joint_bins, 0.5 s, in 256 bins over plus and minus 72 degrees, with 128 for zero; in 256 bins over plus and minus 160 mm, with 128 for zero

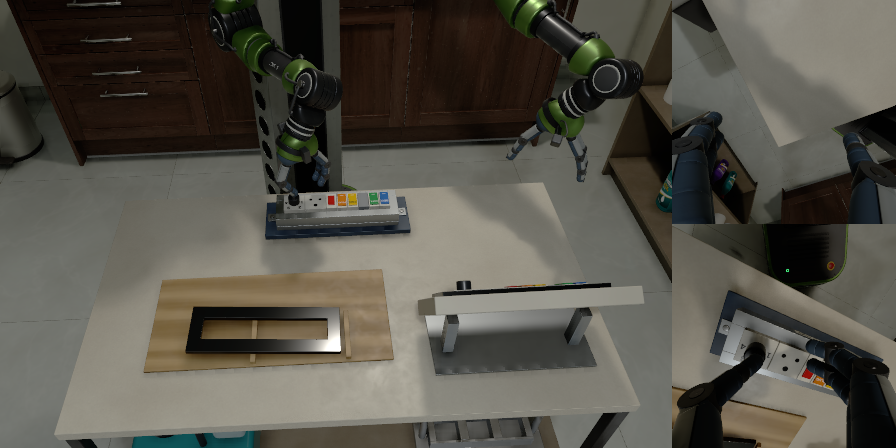R joints -1 -15 112 -33 -97 -92, 363 -257 901, 0 12 -99, 2 99 12, 46, tips 0 -32 145, 12 32 146, -12 32 146. L joints -1 48 33 22 -114 35, 657 171 958, 0 0 -100, -86 -51 0, 126, tips 0 75 145, 12 -74 147, -12 -74 147. Torso joints 757. Base. Camera 1206 -717 1762, -59 37 -72, 55 83 -2

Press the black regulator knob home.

129 128 125 128 131 129 100 128 127 129 128 128 128 128 128 128 128 129 126 128 129 128 255 128 128 128 128 128 128 128 128 128 128 128 128 128
